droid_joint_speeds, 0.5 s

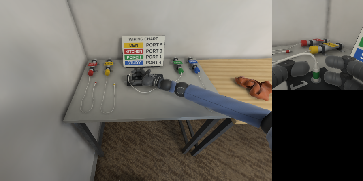R joints 51 43 -74 107 -3 3 151, 805 78 64, 42 90 -8, 91 -42 -4, 25, tips 0 -26 159, 15 22 160, -15 22 160. Torso joints 645. Camera 136 -1 621, 68 4 -73, 6 -100 0

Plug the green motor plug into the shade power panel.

[0.01, 0.07, -0.02, 0.05, 0.02, 0.02, 0.02, 0.84, 0.000, 0.002, -0.002, 0.000, 0.000, 0.000, 0.000, -0.002, 0.000, 0.001]
